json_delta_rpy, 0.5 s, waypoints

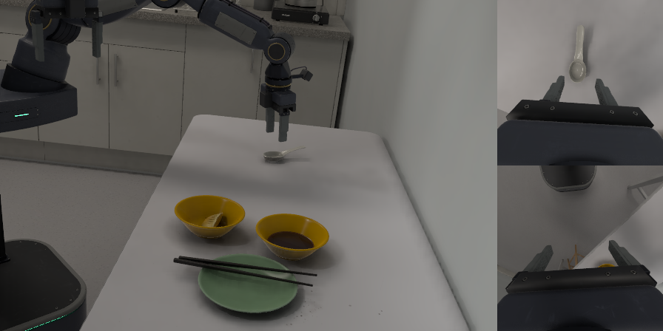R 440 72 1049, 0 0 -100, 0 100 0, 110. L 556 583 832, 2 8 -100, 96 -27 -1, 60. Camera 1522 -414 1308, -67 63 -38, 65 75 9

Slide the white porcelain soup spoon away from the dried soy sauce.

{"right": {"position": {"x": 0.2, "y": 0.3, "z": -0.1}, "rotation": {"roll": 0.1, "pitch": -0.1, "yaw": 0.0}}, "left": {"position": {"x": -6.9, "y": 5.7, "z": -63.1}, "rotation": {"roll": 0.5, "pitch": -0.2, "yaw": 0.5}, "grip": 0.49}}
